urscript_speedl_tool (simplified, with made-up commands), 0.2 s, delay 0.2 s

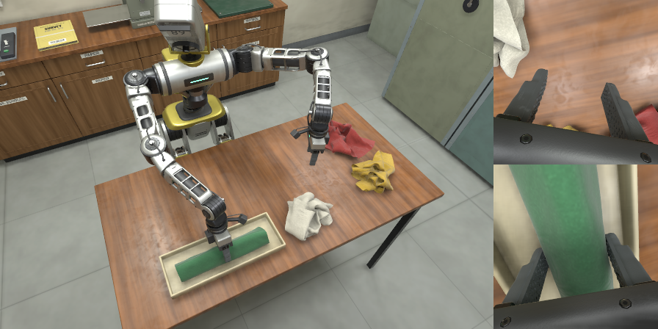R -75 1014 469, 11 97 -23, 42 -25 -87, 62. L 253 883 797, 0 100 0, 1 0 100, 60. Base. Camera 1845, 0 76 65, 100 -1 0

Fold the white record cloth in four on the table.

right: speedl(in_tool([0.000, 0.001, -0.004, 0.00, 0.00, 0.00]), a=5)
right: rq_move(97)
left: speedl(in_tool([0.000, 0.000, 0.000, 0.00, 0.00, 0.00]), a=5)
left: rq_move(117)
set_base([0.000, 0.000, 0.00])
